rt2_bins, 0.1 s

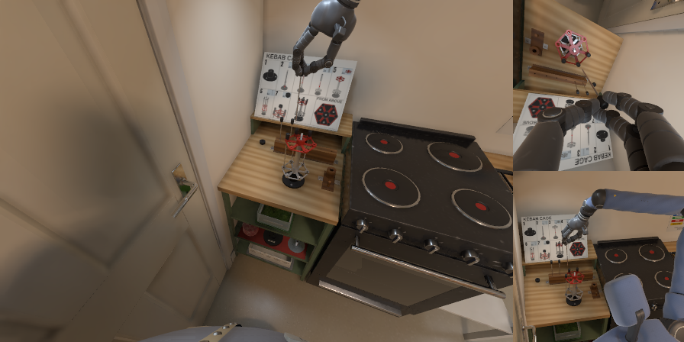R 797 -47 446, 23 35 -91, -11 93 34, 0, tips 0 -8 175, 15 16 178, -15 1 174. Base. Camera 136 7 655, 69 10 -71, 15 -99 0

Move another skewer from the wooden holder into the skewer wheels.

0 112 134 128 128 128 129 255 128 128 128 128 128 128 128 128 128 128 128 128
